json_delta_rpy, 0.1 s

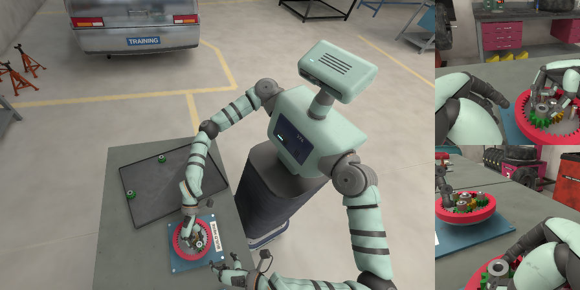R 550 144 92, -26 62 -74, 91 40 1, 8, tips 13 25 104, 13 52 105, 5 38 53. L 505 230 149, -9 -70 -71, -99 12 0, 40, tips 12 -3 104, 13 -75 106, 5 -36 62. Base. Camera 626 301 878, -34 -53 -77, -89 46 8

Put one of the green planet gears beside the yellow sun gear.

{"right": {"position": {"x": -0.5, "y": 0.1, "z": -4.8}, "grip": 0.00}}
